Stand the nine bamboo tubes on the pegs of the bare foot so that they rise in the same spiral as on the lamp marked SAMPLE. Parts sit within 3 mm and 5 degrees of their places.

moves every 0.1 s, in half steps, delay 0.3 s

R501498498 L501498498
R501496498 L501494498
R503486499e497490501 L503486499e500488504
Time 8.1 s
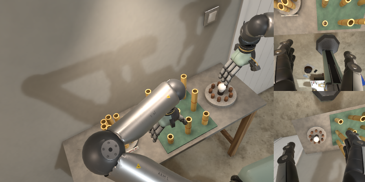C552 R587703420500600500406500467126t500425645i523574647m500574647r477574647e651617381 L503713362500600500594500534126t500576645i523426647m500426647r477426647e465623301

R503474497e497476503 L503474499e500476504
R503462497e497466503 L503464497e500464504
R501456496e496460500 L501456496e501458503
R501448498e494456498 L501446498e504456501
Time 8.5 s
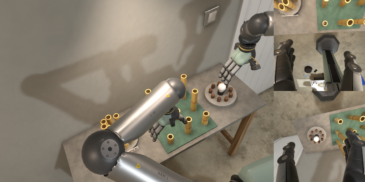C552 R587700420500600500405500467126t500425645i523574647m500574647r477574647e651614380 L503710363501600500594499534126t500576645i523426647m500426647r477426647e465620301

R501450498e494458500 L501450498e503458503
R501458496e495462502 L501458496e500460504
R503460499e497462503 L503460497e500460504
R503458499e495460502 L503458499e502458505
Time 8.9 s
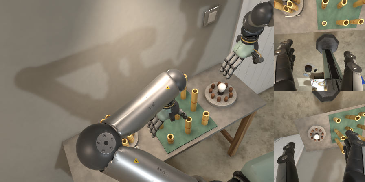C552 R587689420500600500405500467126t500425645i523574647m500574647r477574647e651605380 L503699362501600500594499534126t500576645i523426647m500426647r477426647e465610300

R503458497e495460502 L503458499e502460505
R501460496e497462503 L501460498e500460504
R501460496e497462503 L501460496e500460504
R501458498e495460502 L501456496e500460504
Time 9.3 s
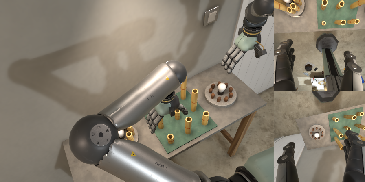C552 R587680420500600500405500467126t500425645i523574647m500574647r477574647e651596380 L503691363501600500594499534126t500576645i523426647m500426647r477426647e465601300

R501456498e495458502 L503454499e500458504
R503456497e495460502 L503458499e502458505
R503460497e497462503 L501460498e502460505
R501456498e495460502 L501456498e500460504
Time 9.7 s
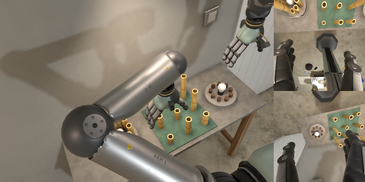C552 R587671420500600500405500467126t500425645i523574647m500574647r477574647e651586380 L503681362501600500594499534126t500576645i523426647m500426647r477426647e465592300

R501460498e495462502 L503458497e500460504
R501464498e497462503 L503464497e500460506
R503476497e498470506 L501476496e499468508
R503486497 L501488498
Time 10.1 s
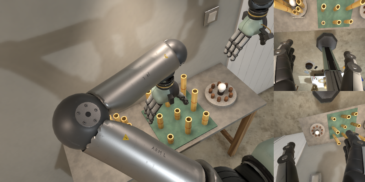C552 R587662420500600500405500467126t500425645i523574647m500574647r477574647e651578380 L503672362501600500594499534126t500576645i523426647m500426647r477426647e465583300

hold
hold
hold
hold
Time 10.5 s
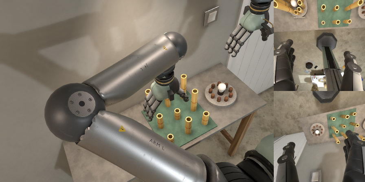C552 R587659420500600500406500467126t500425645i523574647m500574647r477574647e651573381 L503670362501600500594500534126t500576645i523426647m500426647r477426647e465579301

hold
B504504503
B512514510
R496500500 B522526517
B531535523
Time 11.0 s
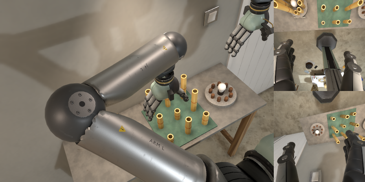C552 R587659420500600500406500467126t500425645i523574647m500574647r477574647e650573381 L502669362500600500594500534126t500576645i523426647m500426647r477426647e464579300

B535540527
B535541527
B531536524
B523527518
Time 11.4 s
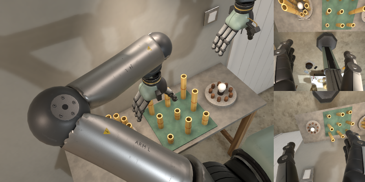C552 R565659425500600500408500462126t500425645i523574647m500574647r477574647e625574391 L484669363500600500592500539126t500576645i523426647m500426647r477426647e446579299

B513515511
hold
hold
hold
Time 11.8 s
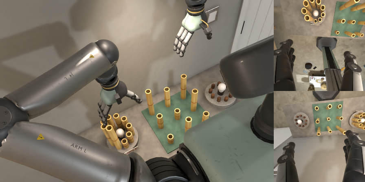C552 R534659430501600500410501456126t500425645i523574647m500574647r477574647e605573398 L457670363501600500589499545126t500576645i523426647m500426647r477426647e430579296

hold
hold
L487502499
hold
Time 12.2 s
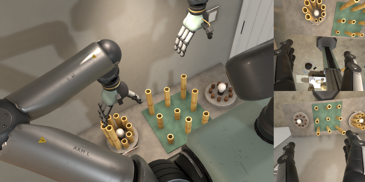C552 R539658429500600500410500456126t500425645i523574647m500574647r477574647e605573399 L462669362500600500589500545126t500576645i523426647m500426647r477426647e430579296

hold
hold
hold
Ri500502499r500502499
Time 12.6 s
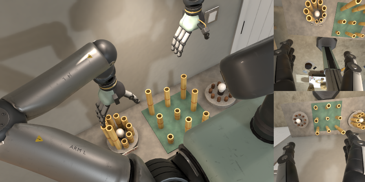C552 R535659430501600500410501456126t500425645i523574647m500574647r477574647e604573399 L458670362501600500589499546126t500576645i523426647m500426647r477426647e430579296

Ri500509496r500509496
Ri500514493r500514493
Ri500522487r500522487
hold
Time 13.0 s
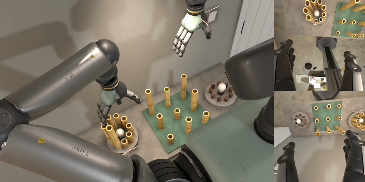C552 R537659430500600500410500456126t500425645i523575646m500574647r477575646e604573399 L460669362500600500589500545126t500576645i523426647m500426647r477426647e430579296

Ri500513491r500513491
Ri500508493r500508493
hold
hold
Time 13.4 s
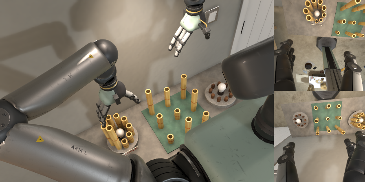C552 R536659430500600500410500456126t500424645i523596634m500574647r477596634e604573399 L459669362501600500589499545126t500576645i523426647m500426647r477426647e430579296

R497512492500498500500t500503500i500502499m500497500r500502499 L488500493
R493526484500494500500t500507500m500494500 L471500487
R489544474500492500500t500509500m500491500 L453498482
R485558466500490500500t500510500m500490500 L446498479
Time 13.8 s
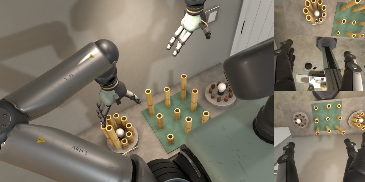C552 R536659430500600500410500456126t500424645i523602629m500574647r477602629e604574399 L459669362500600500589500545126t500576645i523426647m500426647r477426647e430579295

R480572462500486500500t500510500m500490500 L452498479
R479580460500484500500t500508500m500489500e472530521 L465498484
R478584457499484502500t500506499m500489499e468534522 L484498492
R478586457499484502500t500506499m500489499e463538522 L499498497
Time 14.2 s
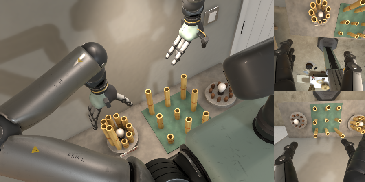C552 R533670424501600500414501449109t500435645i523603629m500562647r477603629e602579403 L449669358501600500589499545126t500576645i523426647m500426647r477426647e426582288

R480584458499484502500t500506500m500490500 L504498500
R480584458499482502500t500508500m500489500
R478584457501482503500t500508500m500489500
R478582457502484501500t500509500m500488500e448544512
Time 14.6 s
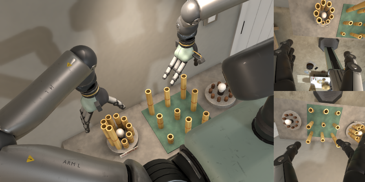C552 R527689415501600500421501439088t500443645i523603629m500549646r477603629e594587408 L445669357501600500589499545126t500576645i523426647m500426647r477426647e425583287

R477586455500482500500t500509499m500495500e441546507
R476584456499482502500t500509500m500495500e444552506
R478584457499484502500t500509500m500497500e445556504
R480584458499484502500t500509500m500497500
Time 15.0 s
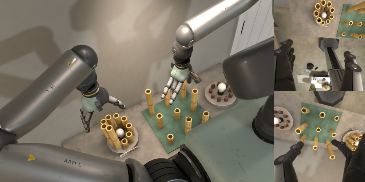C552 R522708406501600500429501429067t500451645i523603629m500536646r477603629e582597411 L445669357501600500589499545126t500576645i523426647m500426647r477426647e426583287

R479584460499482502500t500502500m500499500
R477582459501482503500t500508499i500498501m500485497r500498501
R478582457502484501500t500501500i500499500m500499500r500499500e441558486
R478582457500484500500t500504500i500501499r500501499e443568482
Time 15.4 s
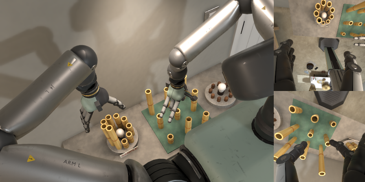C552 R516728397501600500440500420054t500461645i523603629m500533647r477603629e570610411 L445669357501600500589499545126t500576645i523426647m500426647r477426647e426583287

R477578459499482502500t500503500e465586491
R480574464501484503500e484600496 Le500502506
R486564471501488503500e491590495
R490546477499490502500t500501500e494566493
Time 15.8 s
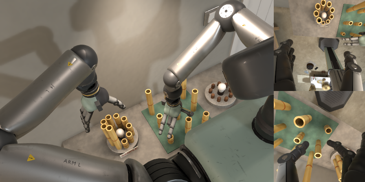C552 R510746388501600500451500413048t500464645i523602629m500530646r477602629e559625408 L445669357501600500589499545126t500576645i523426647m500426647r477426647e426583287

R492532482500492500500e491542490 Le505496504
R497520486
R496506494501498503500
R501504496
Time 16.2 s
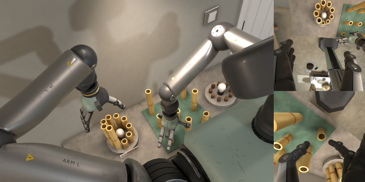C552 R507760382500600499459500409048t500466645i523603629m500532646r477603629e557641407 L445670357501600500589499545126t500576645i523426647m500426647r477426647e426583287

hold
hold
hold
hold
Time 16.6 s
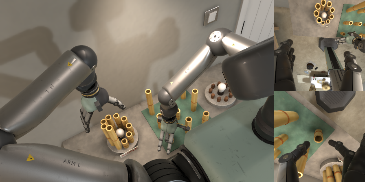C552 R506762381500600500460500408048t500466645i523603629m500532646r477603629e557642406 L445669357501600500589499545126t500576645i523426647m500426647r477426647e426582287

R505496498 L505496498
hold
hold
hold
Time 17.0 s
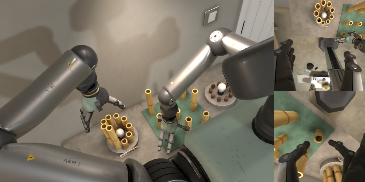C552 R506761381500600500460500408048t500466645i523603629m500532646r477603629e557641406 L445669357501600500589499545126t500576645i523426647m500426647r477426647e426582287

R501506503
R499516504t500502500m500499500
R499526502i500499501m500497500r500499501e501528496
R502530501t500505499i500496503m500492498r500496503e506544496 L503498497
R503528499t500502500i500499500m500498500r500499500
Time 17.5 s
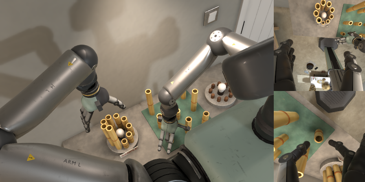C552 R506762381500600500460500408048t500466645i523603629m500532646r477603629e557643406 L445669357501600500589499545126t500576645i523426647m500426647r477426647e426582287

R503524499t500505500i500501499m500497500r500501499
R503516499m500497501
Rt500504500
R503500499t500504500m500496500
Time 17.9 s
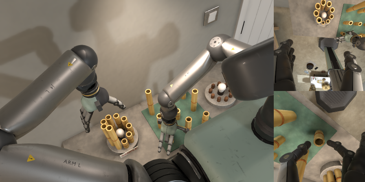C552 R505769382500600500460500408040t500469644i523600630m500527646r477601630e558650405 L445669357501600500589499545126t500576645i523426647m500426647r477426647e426582287

R503500499t500504500m500496500
Rt500504500m500495500
Rt500504500
Rt500501500i500499501m500497499r500499501
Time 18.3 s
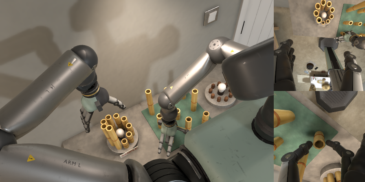C552 R505771382500600500461500408032t500474645i523603629m500523646r477603629e558651405 L445669357501600500589499545126t500576645i523426647m500426647r477426647e426582287

Rt500505498i500496504m500491497r500496504
R503498499t500509497i500494505m500485495r500494505
R503484499t500510497i500494505m500485495r500494505
R504468501t500511497i500494505m500484495r500494505
R506446507500502500500i500494505r500494505
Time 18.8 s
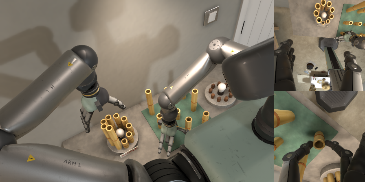C552 R505771382500600500460500408026t500476644i523600632m500520646r477600632e558651405 L445669357501600500589499545126t500576645i523426647m500426647r477426647e426582287

R513432516501506498500i500493505r500493505
R523424539500512500500
R537428559500516500500
R549440573500520500500i500495503m500484494r500495503e564450533
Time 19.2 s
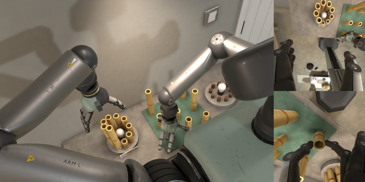C552 R506760383500600500459500409026t500477644i523593638m500520646r477593638e560644408 L445669357501600500589499545126t500576645i523426647m500426647r477426647e426582287

R558450576500524500500
R568460569498524499500i500495503r500495503
R577468562498522499500
R589476552501520498500
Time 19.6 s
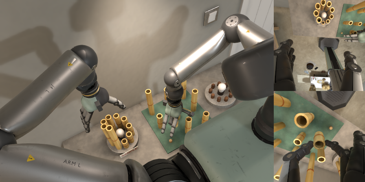C552 R516747399500600500445500416026t500477644i523587641m500520646r477587641e575633416 L445669357501600500589499545126t500576645i523426647m500426647r477426647e426582287

R596484541501516498500i500498501r500498501e589480513
R599494538500510500500e590484507
R603500540500506500500e594488502
R598506540500500500500i500498501r500498501e589502496
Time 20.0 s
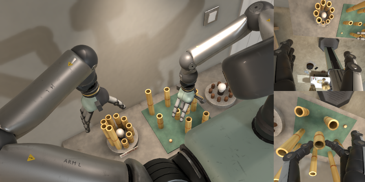C552 R535741410500600500433500426026t500477644i523584643m500520646r477584643e595628420 L445669357501600500589499545126t500576645i523426647m500426647r477426647e426583287

R597512544500496500500e598520491
R596518546500492500500
R594524545500488500500e582522482 Le500500504
R587526542503486499500e572526481 Le499500504
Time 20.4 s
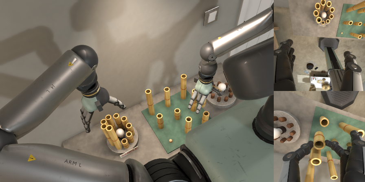C552 R556743420500600500432500426026t500477644i523582644m500520646r477582644e617629419 L446669357501600500589499545126t500576645i523426647m500426647r477426647e426583287

R585528541503484499500e562520479
R575526538502486501500e548514482
R564522533500488500500e539520483
R552516527500490500500e534520483
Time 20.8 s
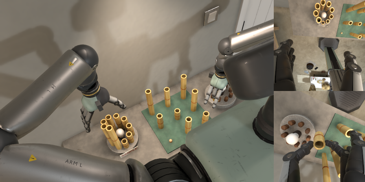C552 R576748429500600500441500420026t500477644i523582644m500520646r477582644e634633415 L446669357501600500589499545126t500576645i523426647m500426647r477426647e426583287

R540512520502492501500e521508489
R529510513503494499500
R518504509
hold
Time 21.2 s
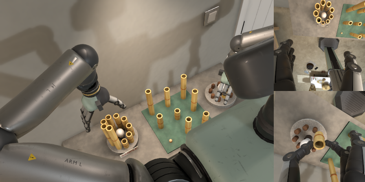C552 R588753436500600500447500415026t500477644i523582644m500520646r477582644e642636411 L446669357501600500589499545126t500576645i523426647m500426647r477426647e426582287

hold
hold
hold
hold
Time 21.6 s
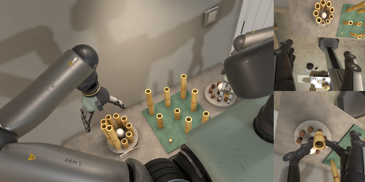C552 R591754437500600500448501414026t500477644i523582644m500520646r477582644e643636411 L446669357501600500589499545126t500576645i523426647m500426647r477426647e426582287

hold
R499498497
R497498497
hold
R500500496499498502500
hold
R501498498500500500500
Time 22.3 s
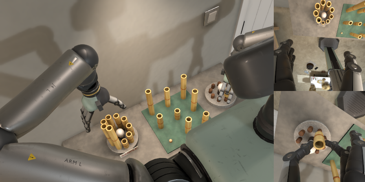C552 R590754437500600500448501415026t500477644i523582644m500520646r477582644e643636411 L446669357501600500589499545126t500576645i523426647m500426647r477426647e426582287

R501500498
R501504496
R502506494
R500506496
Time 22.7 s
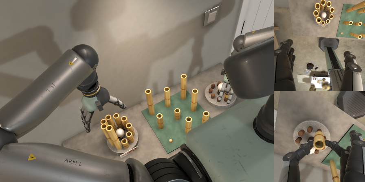C552 R590754437500600500449500414026t500477644i523582644m500520646r477582644e643636411 L446669357501600500589499545126t500576645i523426647m500426647r477426647e426582287

R499508497
R501508498
R501508498
R501510498
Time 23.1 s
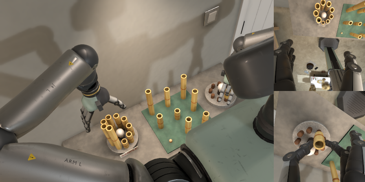C552 R590756436500600500449500414026t500477644i523582644m500520646r477582644e642637411 L446669357501600500589499545126t500576645i523426647m500426647r477426647e426582287

R501510496
R501508496
R501508498
R501508498
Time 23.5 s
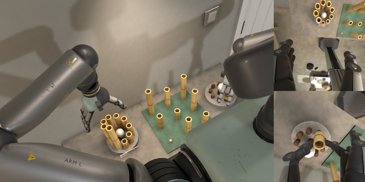C552 R590758436500600500449500414026t500477644i523582644m500520646r477582644e642639411 L446669357501600500589499545126t500576645i523426647m500426647r477426647e426582287

R501508498
R501508498
R501508498
R501508498
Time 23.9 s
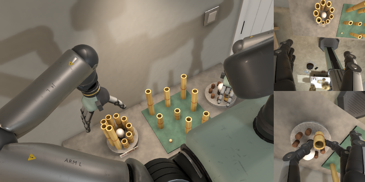C552 R590761436500600500449500414026t500477644i523582644m500520646r477582644e641640411 L446669357501600500589499545126t500576645i523426647m500426647r477426647e426582287

R499508497
R499508497
R501508498
R501508498
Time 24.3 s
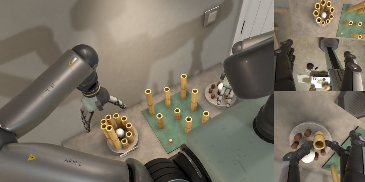C552 R590763436500600500449500414026t500477644i523582644m500520646r477582644e640641411 L446669357501600500589499545126t500576645i523426647m500426647r477426647e426582287

R501508498
R501504498
hold
hold
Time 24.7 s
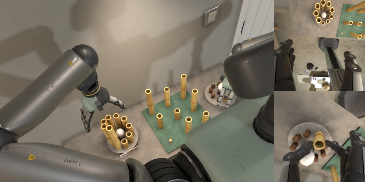C552 R590765436500600500449500414026t500477644i523582644m500520646r477582644e639642412 L446669357501600500589499545126t500576645i523426647m500426647r477426647e426582287

R501502496t500505499m500492498
Rt500501500m500499500
R501502498t500499500m500501500
hold
Rt500499500m500500499
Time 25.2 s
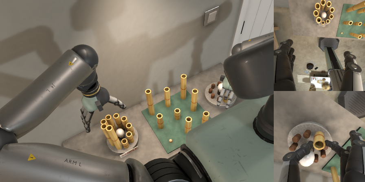C552 R590765436500600500449500414027t500476645i523582644m500521646r477582644e639642412 L446669357501600500589499545126t500576645i523426647m500426647r477426647e426582287

Rt500499500m500501500
Rt500496500m500503500
Rm500504500
Ri500504498r500504498
R501494498i500512493r500512493
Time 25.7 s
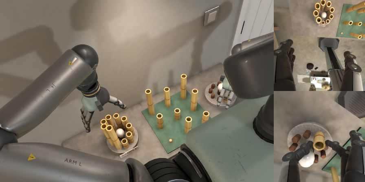C552 R590766436500600500449500414030t500475645i523582644m500523646r477582644e639643412 L446669357501600500589499545126t500576645i523426647m500426647r477426647e426582287

R501478498t500496500i500516490m500505500r500516490
R498458495500502500500t500495500i500513490m500506500r500513490
R491438490500504500500i500508493r500508493e511468498
R477426481500508500500i500507494r500507494e506464500
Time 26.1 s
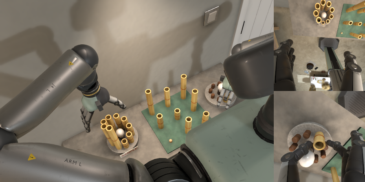C552 R590765436500600500449500414037t500471645i523589640m500526646r477589640e640642411 L446669357501600500589499545126t500576645i523426647m500426647r477426647e426582287

R455426466498516499500i500507494r500507494e491468507
R437432452498522499500i500507494r500507494
R424444447499524497500i500504496r500504496
R414458445501524498500i500503497r500503497
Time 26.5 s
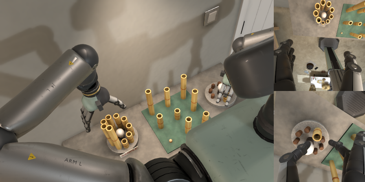C552 R587751433500600500444500417047t500467645i523597634m500532646r477597634e642635411 L446669357501600500589499545126t500576645i523426647m500426647r477426647e426583287

R409472448500520500500
R401480451498518499500
R398488454498514499500i500503498r500503498e396502526
R398498458e394504519
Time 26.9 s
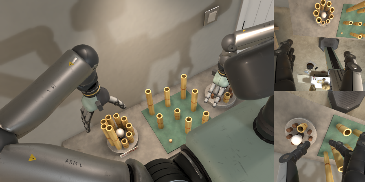C552 R569740423500600501431501428047t500467645i523600632m500532646r477600632e631633416 L446669357501600500589499545126t500576645i523426647m500426647r477426647e426583287

R400506466i500503497r500503497e395514511
R401516473499494502500e398520503
R412526483499484502500i500501499r500501499e405520497
R426536497501474503500
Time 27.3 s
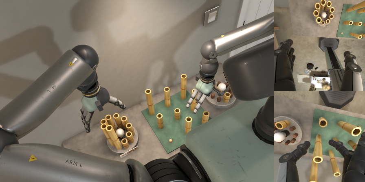C552 R546739414501600500425501434047t500467645i523601630m500532646r477601630e608634420 L446669357501600500589499545126t500576645i523426647m500426647r477426647e426583287

R443540508501468503500
R456540515499466502500
R465542519500466500500
R474536518502470501500
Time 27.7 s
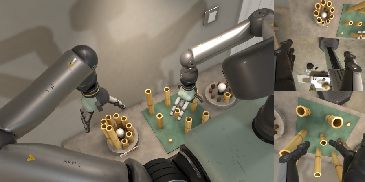C552 R528745412500600500435500424047t500467645i523603629m500532646r477603629e590639419 L445669357501600500589499545126t500576645i523426647m500426647r477426647e426583287

R482528514501474503500
R489522511501480503500
R495514509502488501500
R499506504500492500500
